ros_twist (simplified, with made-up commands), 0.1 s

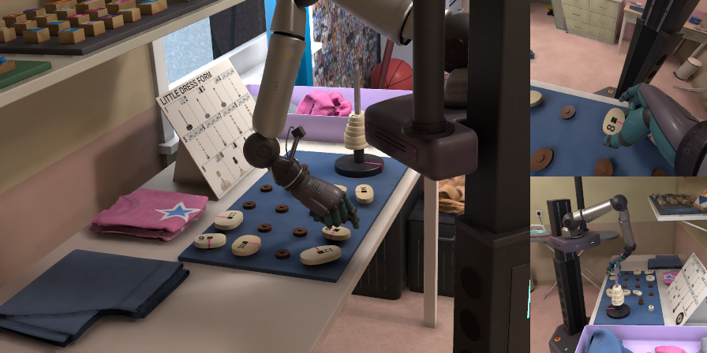R 237 192 58, 24 -33 -91, -81 -59 0, 54, tips 15 0 124, 15 93 126, 7 44 74, -10 40 66, -21 39 59. Base. Camera -1131 863 783, 87 -33 -37, -38 -92 -7

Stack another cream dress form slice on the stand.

twist: {linear: {x: 0.012, y: -0.001, z: -0.067}, angular: {x: 0.00, y: 0.00, z: 0.00}}
gripper: {position: 0.054}
thumb: {thumb_x: 0.000, thumb_y: 0.000, thumb_z: 0.000}
index: {index_x: 0.000, index_y: 0.000, index_z: 0.000}
middle: {middle_x: 0.000, middle_y: 0.000, middle_z: 0.000}
ring: {ring_x: 0.000, ring_y: 0.000, ring_z: 0.000}
little: {little_x: 0.000, little_y: 0.000, little_z: 0.000}
cmd_vel: {linear: {x: 0.000, y: 0.000}, angular: {z: 0.00}}
